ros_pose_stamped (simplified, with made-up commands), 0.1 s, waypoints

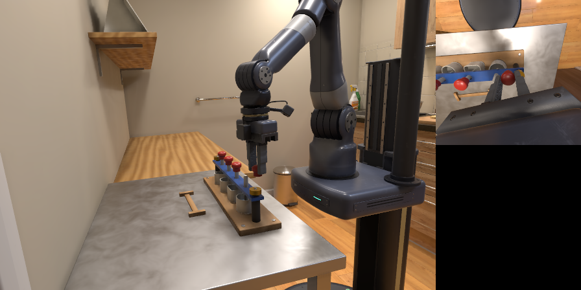R 383 127 146, -1 1 -100, -20 98 1, 29. Base. Camera 644 725 342, -26 -95 -20, -96 27 -6
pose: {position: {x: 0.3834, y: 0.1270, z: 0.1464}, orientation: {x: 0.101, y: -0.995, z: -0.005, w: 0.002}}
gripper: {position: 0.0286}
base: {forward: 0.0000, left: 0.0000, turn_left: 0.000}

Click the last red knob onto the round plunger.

pose: {position: {x: 0.3994, y: 0.0964, z: 0.1542}, orientation: {x: 0.102, y: -0.995, z: 0.000, w: 0.000}}
gripper: {position: 0.0003}
base: {forward: -0.0001, left: 0.0002, turn_left: 0.000}
